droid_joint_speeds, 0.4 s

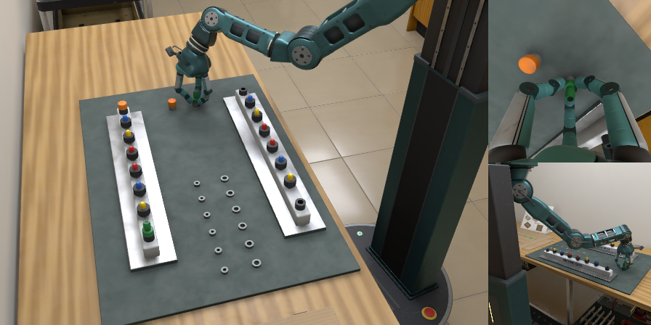R joints 52 38 63 29 -75 132, 456 -403 896, 0 1 -100, -100 9 0, 18, tips 0 -17 152, 16 9 152, -15 9 152. Torso joints 720. Base. Camera 922 845 1804, -34 -67 -66, -90 44 0

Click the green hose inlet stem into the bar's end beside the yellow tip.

[-0.01, -0.01, 0.22, -0.03, -0.18, 0.12, 0.99, 0.000, 0.012, -0.011, -0.014, -0.008, -0.015, 0.014, -0.008, -0.013, 0.000, 0.000, 0.000, 0.000]
